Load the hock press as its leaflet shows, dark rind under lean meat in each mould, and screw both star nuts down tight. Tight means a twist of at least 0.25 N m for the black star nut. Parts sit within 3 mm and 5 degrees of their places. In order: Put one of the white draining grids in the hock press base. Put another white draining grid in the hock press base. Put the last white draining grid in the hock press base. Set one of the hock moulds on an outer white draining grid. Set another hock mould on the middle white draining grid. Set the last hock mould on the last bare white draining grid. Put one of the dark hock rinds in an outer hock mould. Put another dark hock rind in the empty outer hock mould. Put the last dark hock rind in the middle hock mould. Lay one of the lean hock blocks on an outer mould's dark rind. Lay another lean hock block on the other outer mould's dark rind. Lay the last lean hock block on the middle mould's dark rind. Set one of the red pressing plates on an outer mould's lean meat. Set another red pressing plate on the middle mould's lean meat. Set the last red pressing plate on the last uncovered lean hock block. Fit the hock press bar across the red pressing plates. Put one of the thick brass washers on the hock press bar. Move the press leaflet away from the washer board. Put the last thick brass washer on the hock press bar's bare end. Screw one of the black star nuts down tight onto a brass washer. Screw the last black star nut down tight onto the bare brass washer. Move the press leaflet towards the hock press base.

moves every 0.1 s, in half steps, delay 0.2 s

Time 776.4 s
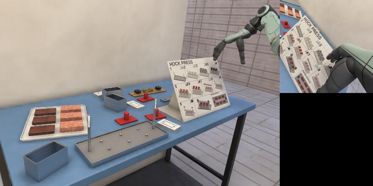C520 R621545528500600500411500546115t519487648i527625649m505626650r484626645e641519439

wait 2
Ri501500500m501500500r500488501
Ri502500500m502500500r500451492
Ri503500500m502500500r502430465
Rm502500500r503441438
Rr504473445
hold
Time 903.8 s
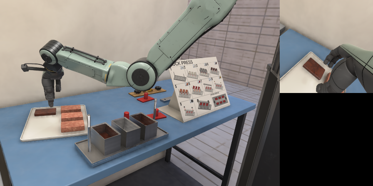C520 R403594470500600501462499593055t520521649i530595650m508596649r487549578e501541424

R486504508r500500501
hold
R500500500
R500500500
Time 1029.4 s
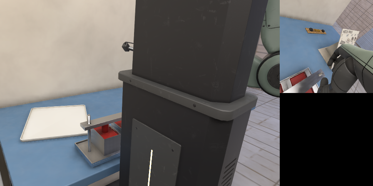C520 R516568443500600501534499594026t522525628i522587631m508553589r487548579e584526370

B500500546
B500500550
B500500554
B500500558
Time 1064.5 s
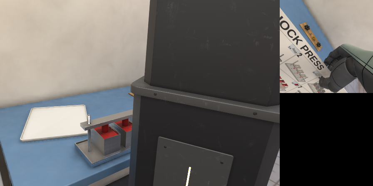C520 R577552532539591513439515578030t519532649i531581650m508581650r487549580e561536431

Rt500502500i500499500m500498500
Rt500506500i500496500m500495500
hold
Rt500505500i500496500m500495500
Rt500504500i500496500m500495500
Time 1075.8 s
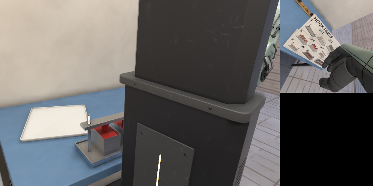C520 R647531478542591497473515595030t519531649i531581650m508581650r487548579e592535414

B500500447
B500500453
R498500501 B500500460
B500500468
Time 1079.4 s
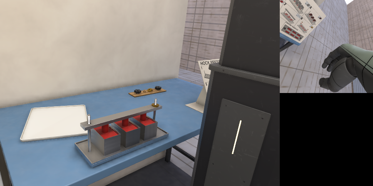C520 R714531515541591496475515596030t519531649i531581650m508581650r487548579e657535453

B500500560
B500500563
B500500564
B500500566
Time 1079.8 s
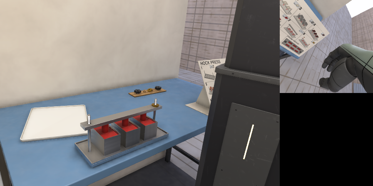C520 R693531533541591504458515589030t519531649i531581650m508581650r487548579e648535461

B500500567
B500500569
B500500568
B500500567
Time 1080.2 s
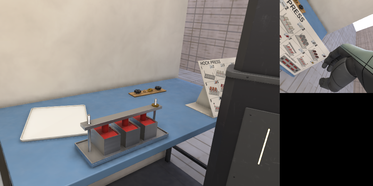C520 R665531548540591512440515579030t519531649i531581650m508581650r487548579e637535469

B500500566
R500500500 B500500565
B500500563
B500500559
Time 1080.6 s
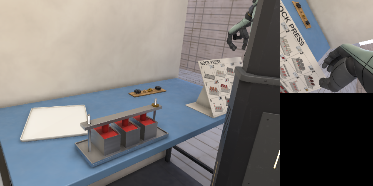C520 R636531557536591520425516565030t519531649i531581650m508581650r487548579e624535473

B500500556
B500500553
B500500548
B500500543
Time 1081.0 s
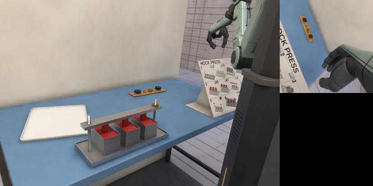C520 R610531560532591526415516551030t519531649i531581650m508581650r487548579e613535475

B500500539
R503500499 B500500534
B500500528
B500500522
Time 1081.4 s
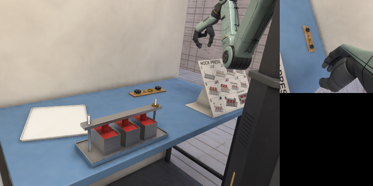C520 R592531559529591530410516540030t519531649i531581650m508581650r487548579e605535475

B500500517
R502500501 B500500511
hold
hold
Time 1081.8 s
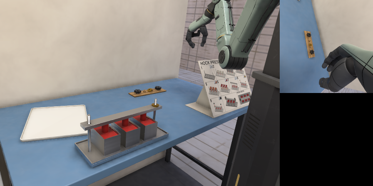C520 R584531558527591532408516535030t519531649i531581650m508581650r487548579e602535475

hold
Rt501499500i500502500 B500500500
Rt500491502i498512503m499492496
Rt500476503i496524503m498475474
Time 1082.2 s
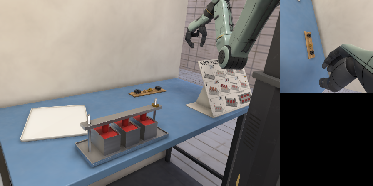C520 R584531558527591532407515535030t519531649i531581650m508581650r487548579e602535475

Rt500464500i494535500m499472454
Rt501469498i491531496m498484453
Rt501478496i492521495m500495472
Rm502500486
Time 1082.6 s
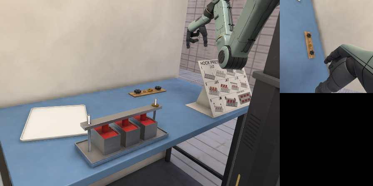C520 R584531558527591532407515535068t519497650i525617651m506552605r487548579e601535475

Ri498504499m501500493
hold
R494506501t500504501i499497501
R483518504497502501500t500508501i500494501
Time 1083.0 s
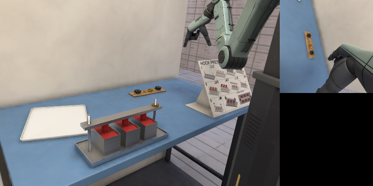C520 R584531558527591532407515535082t520487648i520624649m508552590r487548579e601535475

R470532510495506504500t500511501i500491501
R458546514494508506500t500511500i500490500
R448558515493508507500t500511500i500490500
R438568516492510509500t500510500i500490500
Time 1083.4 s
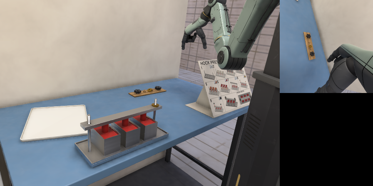C520 R577538560526593527408515538065t520499649i520614650m508552590r487548579e599536473

R433574520494510510500t500509499i500490499
R431576520494510510500t500510493i500490493
R431576520494510510500t501511485i501490487
R431576520494510510500t501510483i502491483
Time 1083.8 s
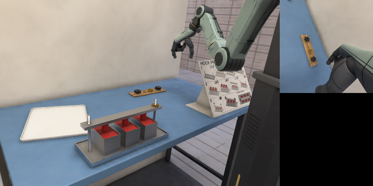C520 R563554563522596519411511544045t520512647i520600648m508552590r487548579e596537471

R431576520493512512500i502491488
R431576520494512513500t501505494i501496494
R431576520494510513500t501505497i500496498
R433574520494510513500t501506498i500498499m500500499
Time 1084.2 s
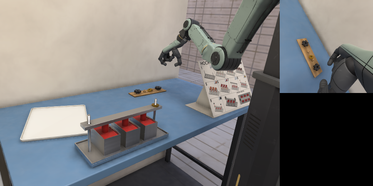C520 R547571568516598511414508551029t521522630i522588631m508552590r487548579e591536472

R433574520495512511500t499498500
R431576520495512511500t500499500
R433574520496510514500t500503499i500496499
R436570519497510512500t501510497i501491497m500500497r500501497
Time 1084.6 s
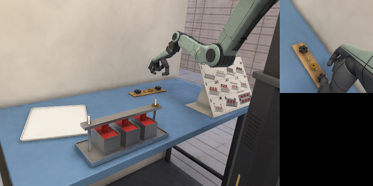C520 R532588572509600504418505558026t522524629i522586630m508552589r487548579e586532477

R446560515498510511500t501500500i500500501m500500501r500500501
R458546511499508509500t500498501i499504501m500500501r500500501
R473530509499504506500
R488512504
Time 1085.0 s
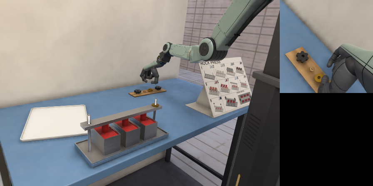C520 R520602575502600500422502563021t523528628i523584630m508552589r487548579e580527483

hold
hold
hold
R486500492502510501500
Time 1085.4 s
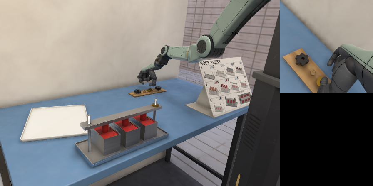C520 R518603576501600499423501563023t522527629i522586630m508552589r487548580e579526485

R469500481502520501500
R457500471502528501500
R450498464500534500500
R446498462500536500500
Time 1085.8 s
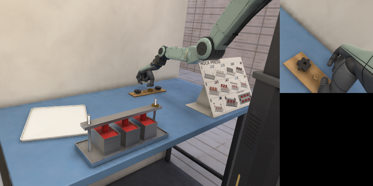C520 R512603572500600500432500573023t522527629i522586630m508552589r487548580e577529479

R444498461502536501500
R448500463502536501500
R454498469500532500500
R462500474500524500500
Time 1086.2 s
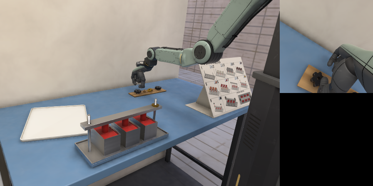C520 R500603563499600501455499589023t522527629i522586630m508552589r487548580e571530472

R479500485502512501500
R496500495500504500500
hold
hold
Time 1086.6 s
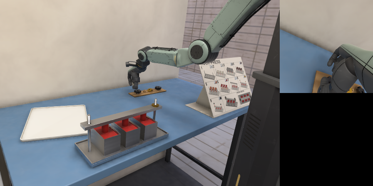C520 R495603560499600501466499594023t522527629i522586630m508552589r487548580e568530470

R508500505501496494500
R518498509504494490500
R528496515506492487500
R538496519507490481500
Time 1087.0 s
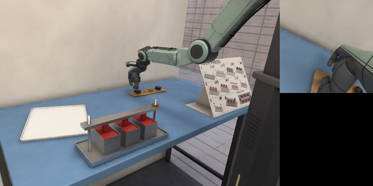C520 R497603561503600502463499593023t522527629i522586630m508552589r487548580e568530471

R546494524510486476500
R550494526513484475500
R551496527514486474500
R554496527514486474500
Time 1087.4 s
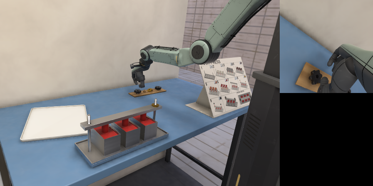C520 R508602566519598511454499589023t522527629i522586630m508552589r487548580e570530471

R552496526515486476500
R547496522514486478500
R536496518511490483500
R528498513507492488500
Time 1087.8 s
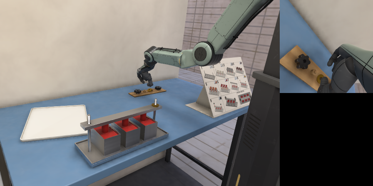C520 R520600573534591524444499583023t522527629i522586630m508552589r487548580e573532470

R515500507504496493500
hold
hold
hold
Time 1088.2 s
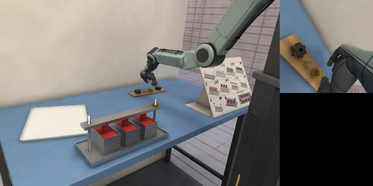C520 R524600575539588528442499581023t522527629i522586630m508552589r487548580e574533469

R500518500
R500534500
R500540500
R500534500502500501500
R500526500
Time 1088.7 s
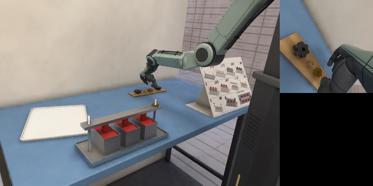C520 R524605575539588528442500581023t522527629i522586630m508552589r487548580e573532471

R500520500
R500510500
hold
hold
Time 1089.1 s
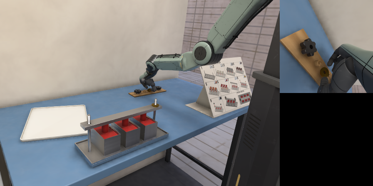C520 R524611575539588529442499581023t522527629i522586630m508552589r487548580e572531472

Rt500502500i500498500
Rt500505500i500495500
hold
Ri500495500
Ri500495500
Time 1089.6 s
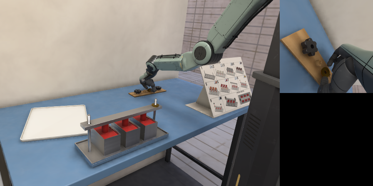C520 R524611575538588529442499581019t522530629i523583630m508552589r487548580e573531471

Rt500501500i501495500
Rt500502500i501495500
Rt500503500i500495500
Rt500504500i500495500
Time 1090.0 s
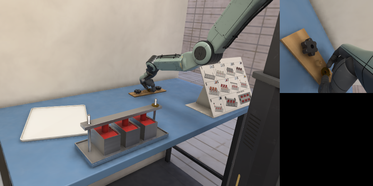C520 R524611575538588529442499581013t522533629i523577630m508552589r487548580e573531471

Rt500499500i500499500
Rt500502498i500497498m500500499r500500499
Rt501505497i501494497m500500496r500500496
Rt501508497i501493497
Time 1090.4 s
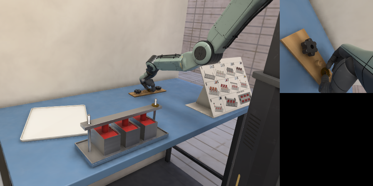C520 R524610575538588529442499581011t522534629i524575631m508552589r487548580e573531471

R500498500m500500496r500500496
R500496500t500509496i501491496m500500496r500500497
R500494500r500500497
R500494500m500500496r500501497
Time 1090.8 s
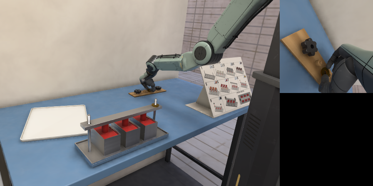C520 R524610575538588529442499581010t523534629i524575631m508553585r487548575e573531471

R500486500i502491496m500500496r500501497
R500480500
R500486500m500500497r500501497
hold
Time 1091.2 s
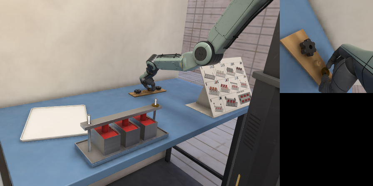C520 R524608575538588529442499581010t522534629i524575631m508553579r487549571e573532470

Rt500508496m500501498r500501498
Rm500501498r500501498
R499498497
R492488490
